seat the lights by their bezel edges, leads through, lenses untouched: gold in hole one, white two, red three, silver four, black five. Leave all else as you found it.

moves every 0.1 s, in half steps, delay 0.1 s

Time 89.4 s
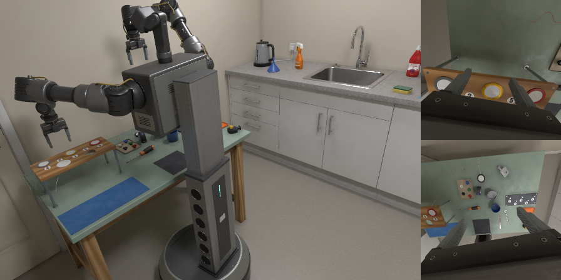C528 R382591691500600500560500580110e443522673 L285664580500600501577500564084e309574527

B500500478
R503500503 L502498504 B500500466
B500500454
R506500504 B500500444
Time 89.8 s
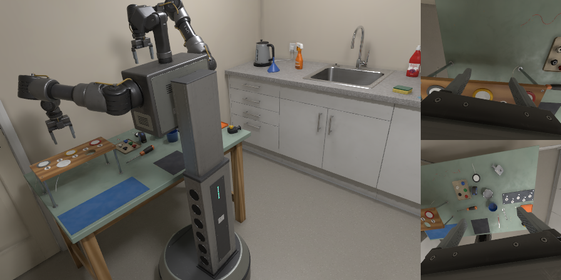C528 R395591697500600500567500574110e454522674 L288664596500600501582499557084e308574541

L504498505 B500500437
B500500430
R502500499 B500500425
B500500422
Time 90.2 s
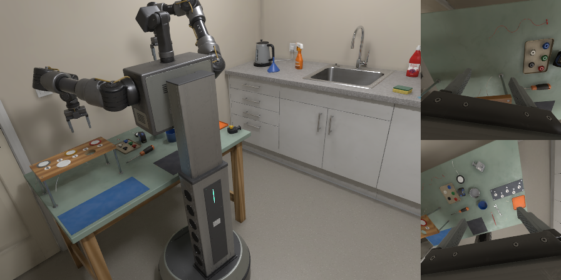C528 R430591707500600500582500557110e479522671 L303664634500600501593500536084e308574572

R504500500 B500500421
B500500421
B500500424
R499498498 B500500428
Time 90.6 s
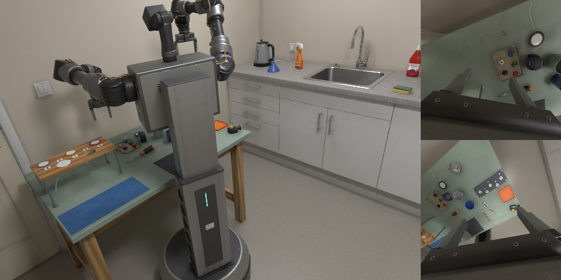C528 R467591709500600500593500536110e506522662 L326664666500600501599500514084e317574605

B500500433
B500500441
R497500499 B501500451
L497500499 B501500461
